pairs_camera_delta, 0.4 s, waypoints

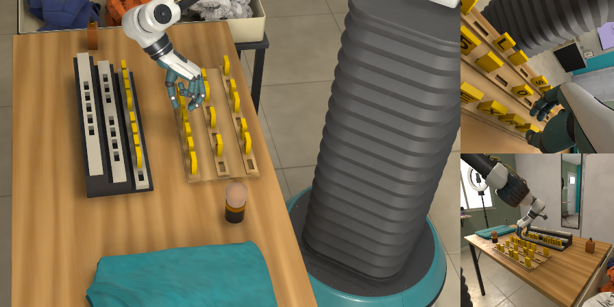R -112 -119 1837, -7 92 40, 100 5 5, 21, tips 15 29 125, 23 65 126, 6 65 126, -10 40 66, -21 39 59. Base. Camera 1322, 6 -70 -71

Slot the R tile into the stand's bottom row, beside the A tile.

position x=+5 y=+3 z=+14 rotation rx=+1.6 ry=-6.7 rz=-7.5 thumb thumb_x=+0 thumb_y=+0 thumb_z=+0 middle middle_x=+0 middle_y=+0 middle_z=+0 ring ring_x=+0 ring_y=+0 ring_z=+0 little little_x=+0 little_y=+0 little_z=+0 | base forward=+0 left=+0 turn_left=+0.0
